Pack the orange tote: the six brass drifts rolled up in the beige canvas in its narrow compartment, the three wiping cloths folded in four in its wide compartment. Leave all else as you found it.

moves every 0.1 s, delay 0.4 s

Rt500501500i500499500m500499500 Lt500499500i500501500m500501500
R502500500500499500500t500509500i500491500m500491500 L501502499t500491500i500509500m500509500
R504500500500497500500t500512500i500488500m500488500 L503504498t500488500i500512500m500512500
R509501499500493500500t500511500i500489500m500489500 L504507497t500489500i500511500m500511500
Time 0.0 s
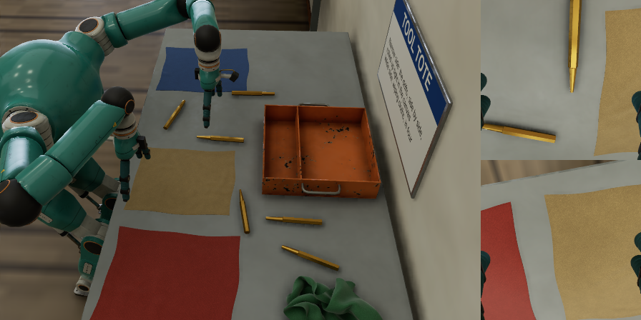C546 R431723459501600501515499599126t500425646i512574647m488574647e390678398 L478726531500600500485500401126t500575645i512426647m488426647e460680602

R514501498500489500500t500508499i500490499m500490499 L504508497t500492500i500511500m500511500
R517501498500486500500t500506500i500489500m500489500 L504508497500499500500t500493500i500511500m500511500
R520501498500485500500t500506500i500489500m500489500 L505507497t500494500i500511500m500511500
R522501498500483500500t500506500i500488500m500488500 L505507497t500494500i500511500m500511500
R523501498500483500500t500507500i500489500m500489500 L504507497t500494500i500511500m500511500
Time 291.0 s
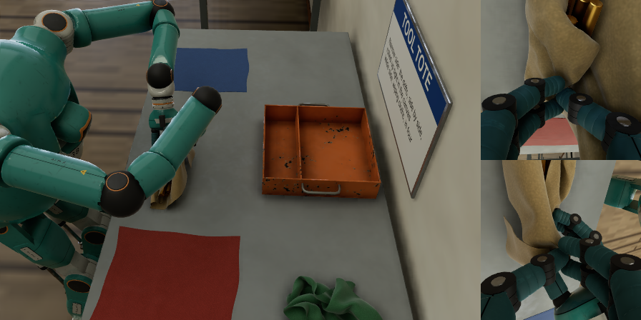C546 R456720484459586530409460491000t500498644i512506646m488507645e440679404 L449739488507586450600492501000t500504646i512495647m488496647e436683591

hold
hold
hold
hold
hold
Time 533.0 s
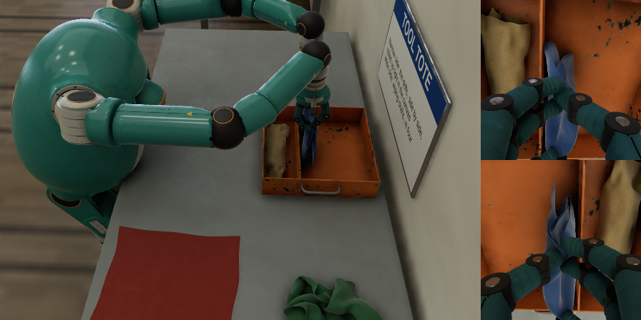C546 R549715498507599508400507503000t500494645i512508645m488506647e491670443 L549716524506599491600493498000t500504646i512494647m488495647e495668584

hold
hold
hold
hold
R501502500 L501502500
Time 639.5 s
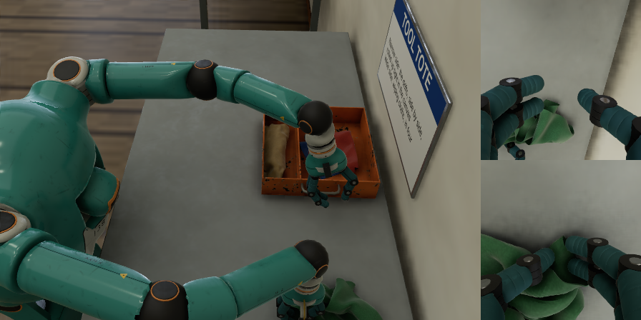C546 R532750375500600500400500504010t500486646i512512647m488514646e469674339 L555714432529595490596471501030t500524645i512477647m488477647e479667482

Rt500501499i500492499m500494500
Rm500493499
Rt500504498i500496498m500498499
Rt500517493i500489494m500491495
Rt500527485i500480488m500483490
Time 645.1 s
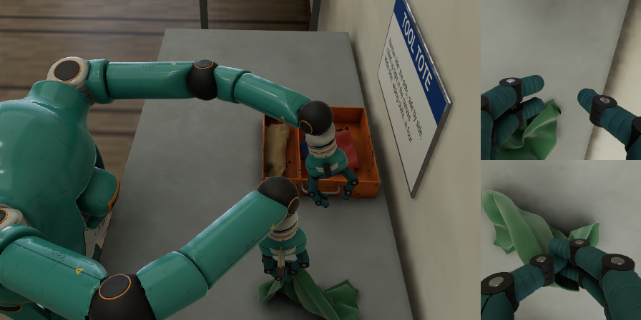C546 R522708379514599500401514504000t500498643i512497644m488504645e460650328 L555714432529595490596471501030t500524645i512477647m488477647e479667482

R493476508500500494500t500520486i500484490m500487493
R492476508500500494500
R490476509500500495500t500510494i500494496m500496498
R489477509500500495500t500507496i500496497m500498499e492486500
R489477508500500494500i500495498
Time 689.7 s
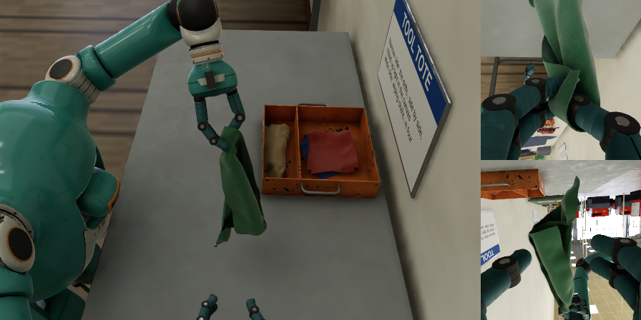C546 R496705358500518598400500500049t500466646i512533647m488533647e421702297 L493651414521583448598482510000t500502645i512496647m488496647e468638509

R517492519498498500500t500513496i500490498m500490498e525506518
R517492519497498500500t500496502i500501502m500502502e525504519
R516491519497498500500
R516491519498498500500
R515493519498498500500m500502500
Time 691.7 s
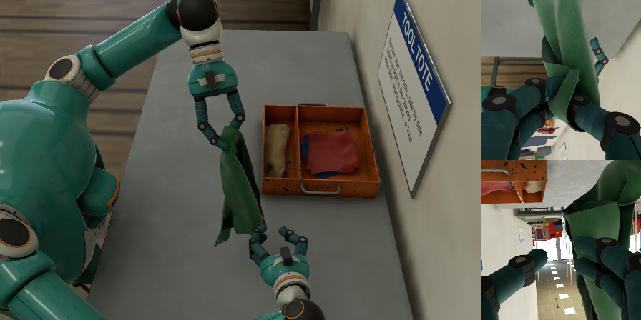C546 R516694391488531594401500487023t500479645i512520647m488520646e454703323 L493651414521583448598482510000t500502645i512496647m488496647e468638509

R501498508500497492500e504496503
R501498509500496491500t500496500
R501499511500496491500
R501498512500497492500
R501499512500498494500
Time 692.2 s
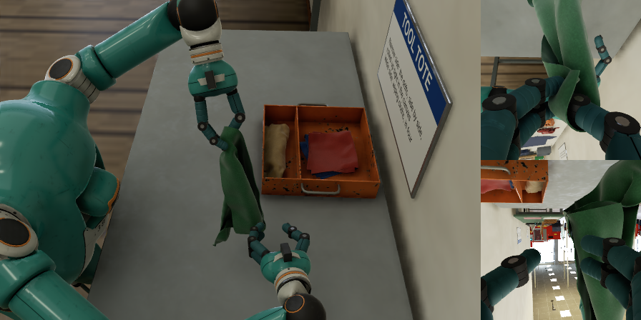C546 R517694393488532594401505485039t500471645i512527647m488527647e455702324 L493651414521583448598482510000t500502645i512496647m488496647e468638509

R500500512
R500500511
R500501511
R500501512
R500501512
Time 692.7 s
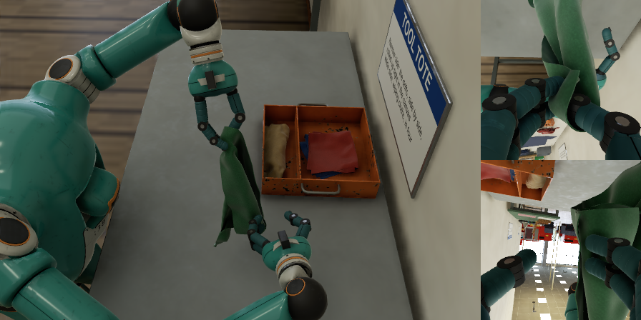C546 R517693398487534593404518480043t500469645i512530647m488530647e457701327 L493651414521583448598482510000t500502645i512496647m488496647e468638509

R500500511
R500500511
R500501510
R500501508
R500500506
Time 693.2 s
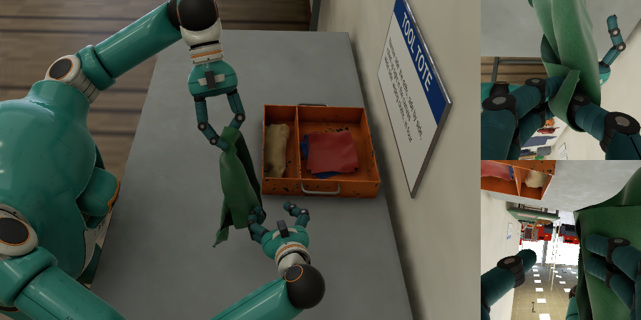C546 R517693405487534593404518480044t500469645i512530647m488530647e459703330 L493651414521583448598482510000t500502645i512496647m488496647e468638509

R500500505
hold
hold
hold
hold
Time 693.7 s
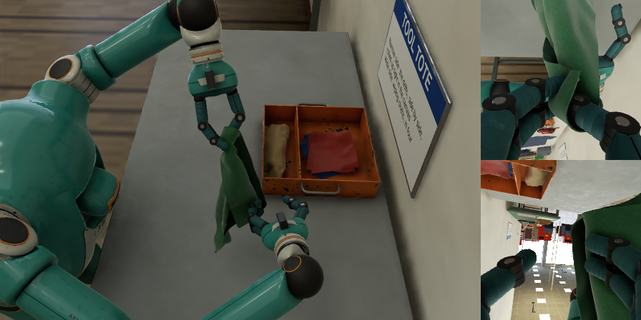C546 R517694409487534593404518480044t500469645i512530647m488530647e460703332 L493651414521583448598482510000t500502645i512496647m488496647e468638509

hold
hold
hold
hold
hold
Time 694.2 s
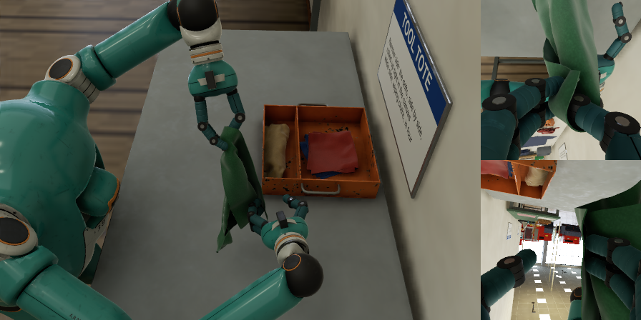C546 R517694410487534593404518480044t500469645i512530647m488530647e460703332 L493651414521583448598482510000t500502645i512496647m488496647e468638509

hold
hold
hold
hold
hold
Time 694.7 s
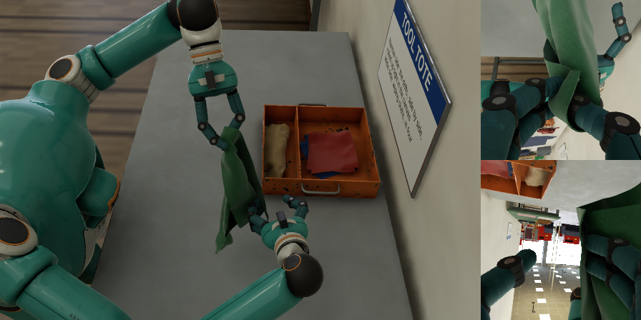C546 R517694410487534593404518480044t500469645i512530647m488530647e460703332 L493651414521583448598482510000t500502645i512496647m488496647e468638509

hold
hold
hold
hold
hold
hold
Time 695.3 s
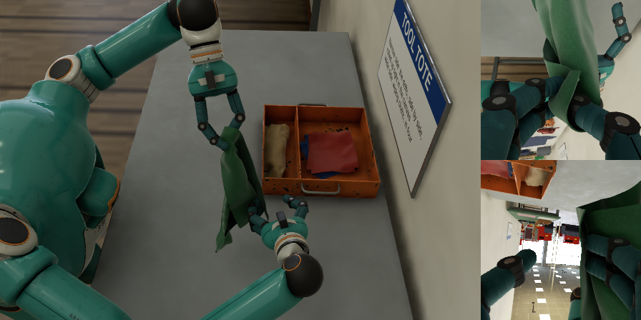C546 R517694410487534593404518480044t500469645i512530647m488530647e460703332 L493651414521583448598482510000t500502645i512496647m488496647e468638509

R498500501
R495500502
R493501503e497501494
R492501504
R493501505
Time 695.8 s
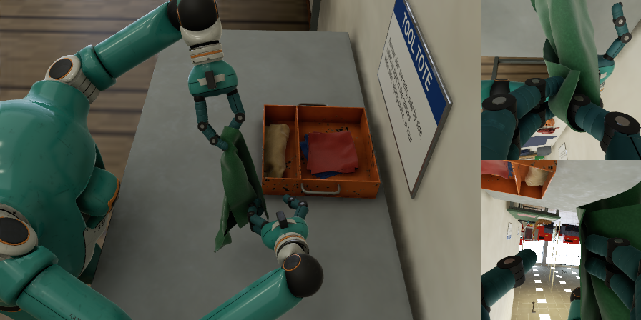C546 R517694410487534593404518480044t500469645i512530647m488530647e460703332 L493651414521583448598482510000t500502645i512496647m488496647e468638509

R495500507
R497500509
R498501509
R498500507
R499500505
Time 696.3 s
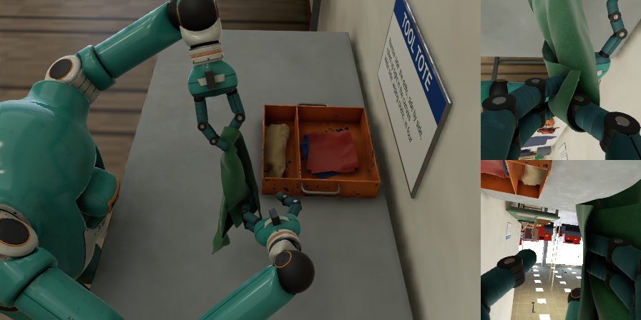C546 R514694412487534593404518480044t500469645i512530647m488530647e458704330 L493651414521583448598482510000t500502645i512496647m488496647e468638509

R499500503
hold
hold
hold
hold
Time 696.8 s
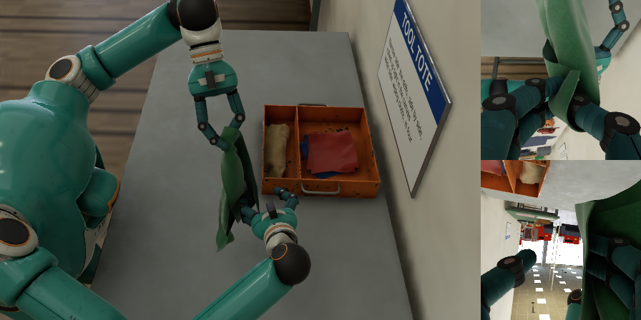C546 R513694416487534593404518480044t500469645i512530647m488530647e459705331 L493651414521583448598482510000t500502645i512496647m488496647e468638509

hold
hold
hold
hold
R500501501t500502500i500497500m500498500
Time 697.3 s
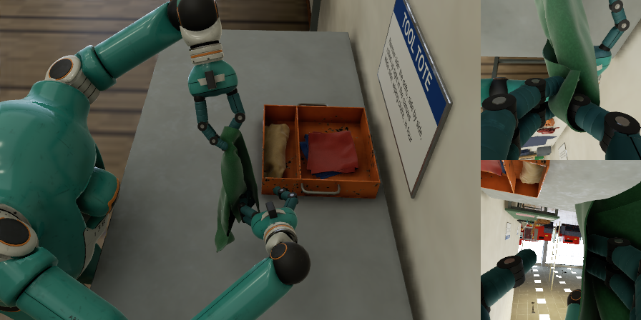C546 R512694416487534593404518480044t500469645i512530647m488530647e459705332 L493651414521583448598482510000t500502645i512496647m488496647e468638509

R499501501t500505500i500495500m500495500
R497501502i500495500
R497501502t500505500i500495500m500495500
R497501501t500505500i500495500m500495500
R496501500t500505500i500495500m500495500
R496501500t500505500i500495500m500495500
R497501500t500505500i500495500m500495500
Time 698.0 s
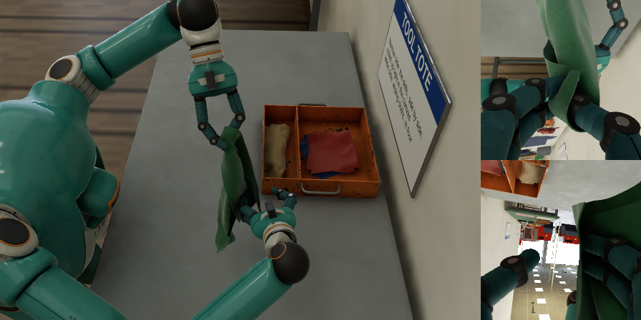C546 R512694416487534593404518480036t500473645i512526647m488526646e458706331 L493651414521583448598482510000t500502645i512496647m488496647e468638509

R497501500t500505500i500495500m500495500
R497501499t500505500i500494500m500495500
R497501499t500505500i500494500m500495500
R496500499t500505500i500494500m500495500
R496500500t500505500i500494500m500495500
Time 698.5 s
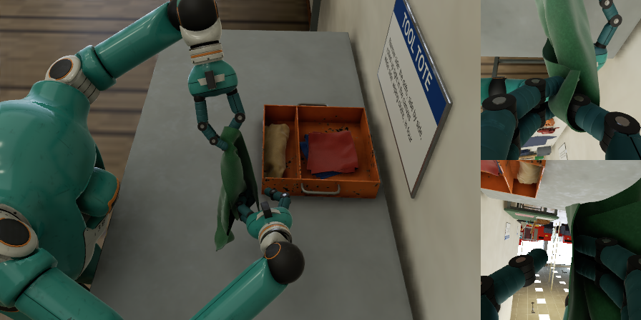C546 R510695417487534593404518480022t500480645i512519647m488519646e457707331 L493651414521583448598482510000t500502645i512496647m488496647e468638509

R497501500t500505500i500494500m500495500
R497501499t500505500i500494500m500495500
Rt500505500i500494500m500495500
R499500500t500505500i500494499m500495500
Rt500505500i500494499m500495500
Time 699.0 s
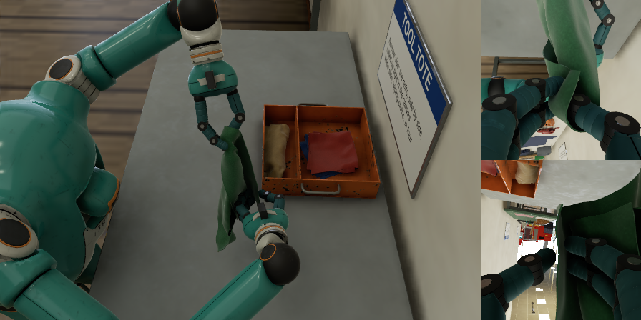C546 R508695416487534593404518480006t500488645i512511647m488512647e456708329 L493651414521583448598482510000t500502645i512496647m488496647e468638509

Rt500506500m500495500
Rt500502499i500497499m500498500
Rt500515493i500487494m500489495
Rt500526484i500477488m500480489
Rt500533478i500472484m500474485
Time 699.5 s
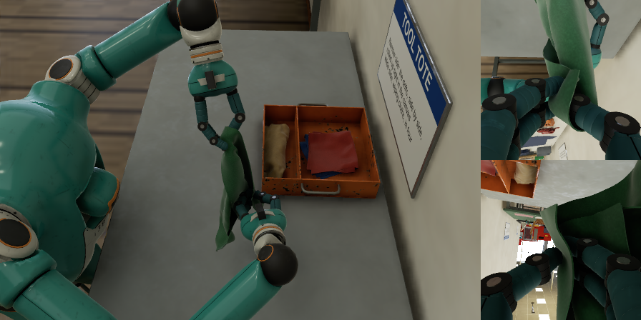C546 R507696416487534593404518480000t500493646i512505648m488506647e456708329 L493651414521583448598482510000t500502645i512496647m488496647e468638509

Ri500473484
Rt500530479
hold
hold
hold
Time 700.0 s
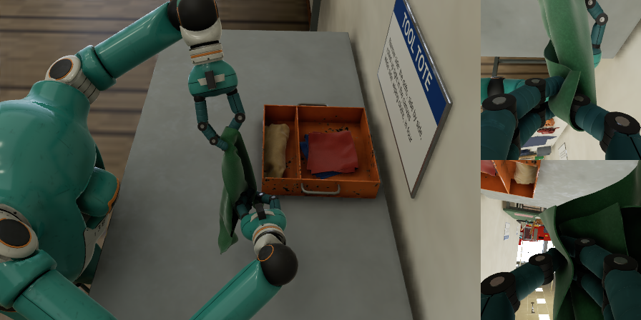C546 R507696416487534593404518480000t500496646i512503647m488504647e456708329 L493651414521583448598482510000t500502645i512496647m488496647e468638509

hold
Rt500528481
hold
hold
hold
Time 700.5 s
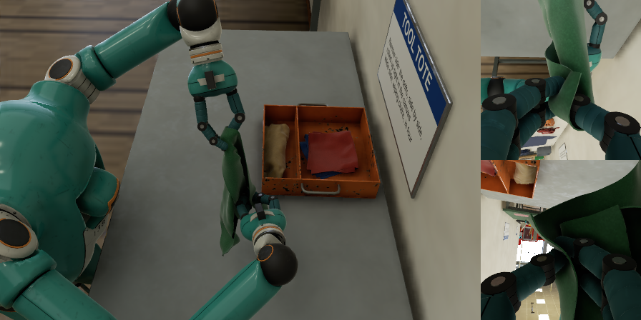C546 R507696416487534593404518480000t500498644i512502647m488503647e456708329 L493651414521583448598482510000t500502645i512496647m488496647e468638509

hold
hold
hold
hold
hold
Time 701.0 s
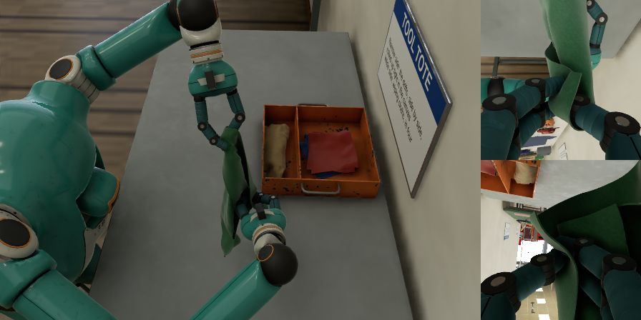C546 R507696416487534593404518480000t500498645i512502647m488502647e456708329 L493651414521583448598482510000t500502645i512496647m488496647e468638509

hold
hold
R499500497498501500500 L500501501501500500500
R499499494497502500500 L499502503
R498498491496503501500 L499504504502500501500
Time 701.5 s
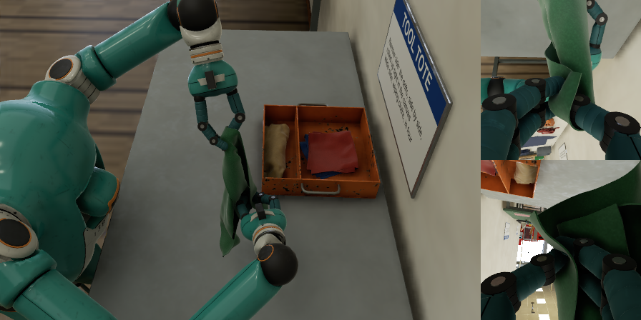C546 R507696416487534593404518480000t500498645i512502647m488502647e456708329 L493651414521583448598482510000t500502645i512496647m488496647e468638509

R498497489494503502500 L499505506503500501500
R498496486493504503500 L499506507503501501500
R497496483492505503500 L498507509503501501500
R496495481491506503500 L498508510504501501500
R496494480490506503500e494479483 L497509510505501501500
R496494479489505503500 L496510511505500501500
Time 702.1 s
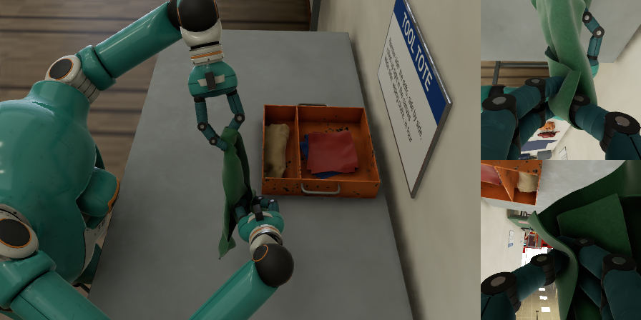C546 R507695413490538592403516482000t500498645i512502647m488502646e455706325 L493653415520584450598483510000t500502645i512496647m488496647e468638510

R495494480489505503500 L496511511506500502500
R493495482488505502500 L496512512506501502500
R492493483488505501500 L495511511506501502500
R490492484488504501500 L494510511505501502500
R488492486487504501500m500478486 L494510511506501502500
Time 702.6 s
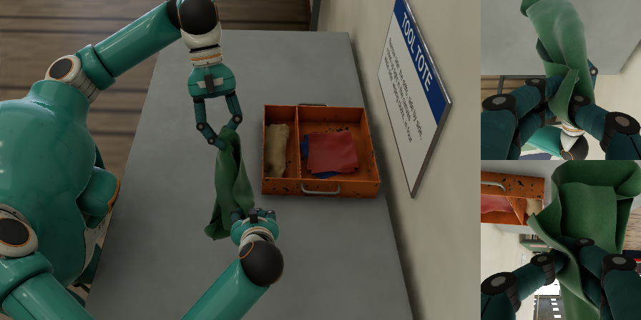C546 R505692402497554584401508491000t500498645i512502647m488502646e452697317 L491657421518588456598484507000t500502645i512496647m488496647e467639513

R487491488487503500500 L494511511506501502500
R486492488487502500500 L494511511506500502500
R486492488487502499500 L494511511506500502500
R486492488487502499500 L493510510506501501500
R486492489487502500500 L493511510505501501500
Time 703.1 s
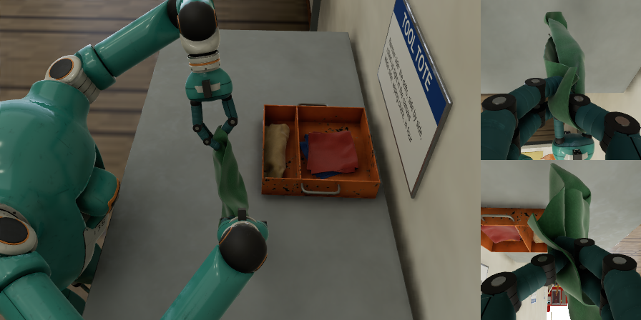C546 R500689393502571570400504499000t500498644i512502647m488502647e449686311 L488663427514593465599487504000t500501645i512496647m488496647e467639515

R487493491488502500500 L494510509505500502500
R492495496492502500500 L496506507
L498502502
hold
hold
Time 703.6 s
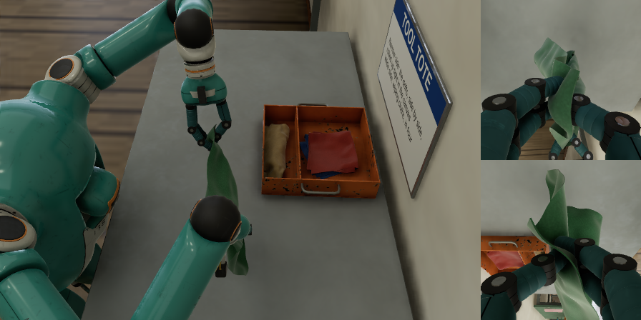C546 R493686386506586551400505502000t500499644i512502647m488502647e448676309 L485669433511596475599489502000t500501644i512496647m488496647e466640516

hold
R500500500
hold
hold
hold
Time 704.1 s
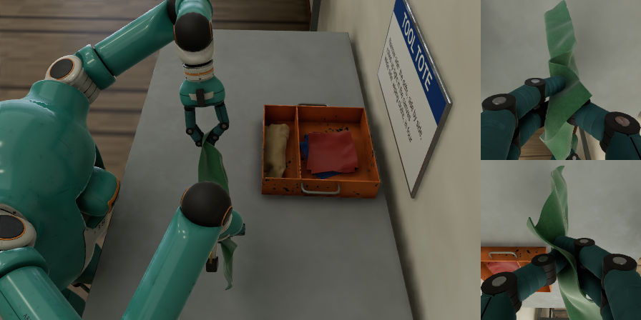C546 R491684385507589545400506503000t500499644i512502647m488502647e448673309 L483671435510597477600490502000t500501644i512496647m488496648e466640517

hold
hold
hold
hold
hold
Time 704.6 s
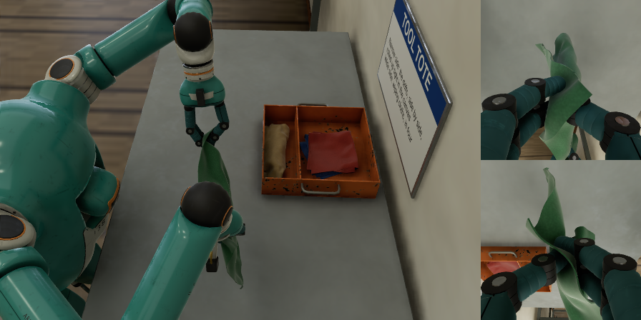C546 R491684385506589545400506503000t500499644i512502647m488502647e448673309 L483671435510597477600490502000t500501644i512496647m488496648e466640517

hold
hold
hold
hold
hold
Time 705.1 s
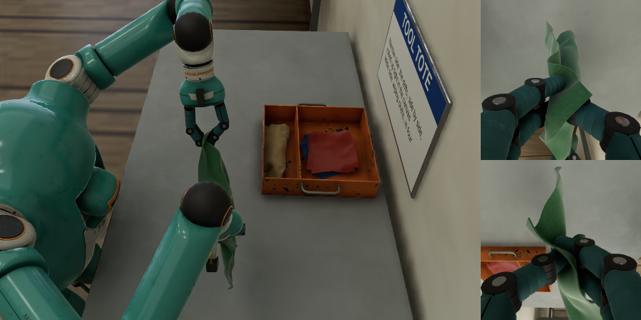C546 R491684385506589545400506503000t500499644i512502647m488502647e448673309 L483671435510597477600490502000t500501644i512496647m488496648e466640517

hold
hold
hold
hold
hold
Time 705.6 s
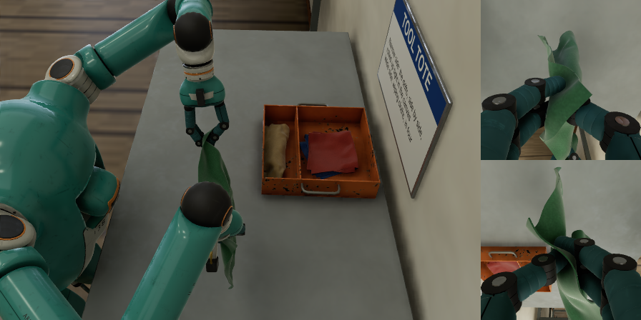C546 R491684385506589545400506503000t500499644i512502647m488502647e448673309 L483671435510597477600490502000t500501644i512496647m488496648e466640517

hold
hold
hold
hold
hold
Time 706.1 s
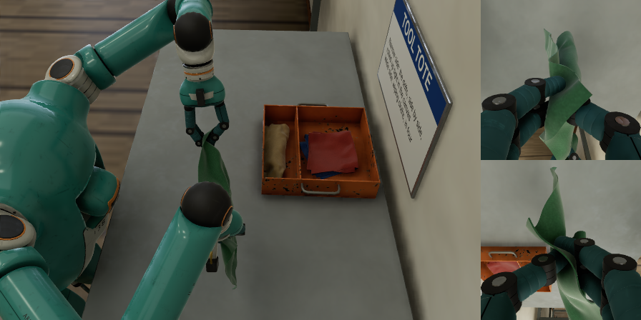C546 R491684385506589545400506503000t500499644i512502647m488502647e448673309 L483671435510597477600490502000t500501644i512496647m488496648e466640517

hold
hold
hold
hold
hold
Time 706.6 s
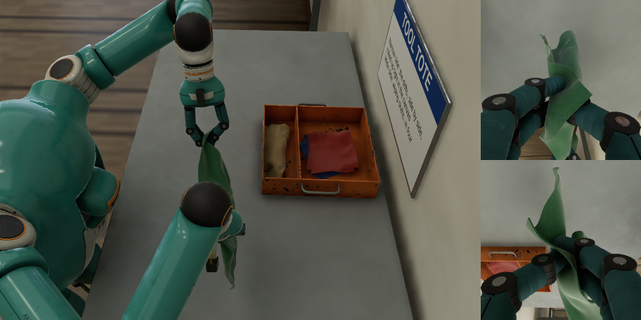C546 R491684385506589545400506503000t500499644i512502647m488502647e448673309 L483671435510597477600490502000t500501644i512496647m488496648e466640517

hold
hold
hold
hold
hold
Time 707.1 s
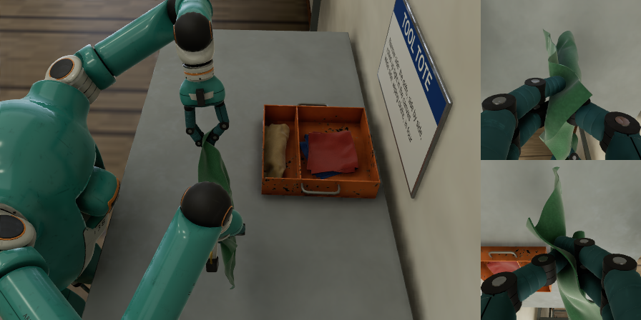C546 R491684385506589545400506503000t500499644i512502647m488502647e448673309 L483671435510597477600490502000t500501644i512496647m488496648e466640517

hold
hold
hold
hold
hold
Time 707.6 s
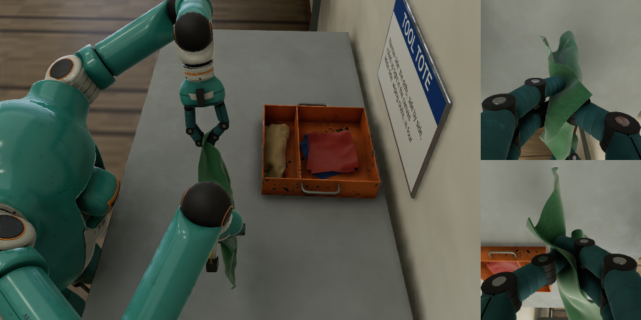C546 R491684385506589545400506503000t500499644i512502647m488502647e448673309 L483671435510597477600490502000t500501644i512496647m488496648e466640517

hold
hold
hold
hold
hold
